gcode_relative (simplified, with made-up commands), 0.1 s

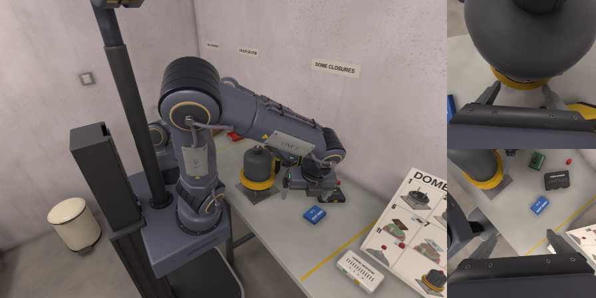R 328 -346 1066, 18 25 -95, 81 -59 0, 106. L 439 -93 943, -43 13 -89, 28 96 0, 89. Base. Camera -90 -643 1548, 40 74 -54, 86 -51 -7

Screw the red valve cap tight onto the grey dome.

T2 G91 G1 X-4.5 Y-7.8 Z0.0 A0.1 B-0.2 C-8.2 S86.4
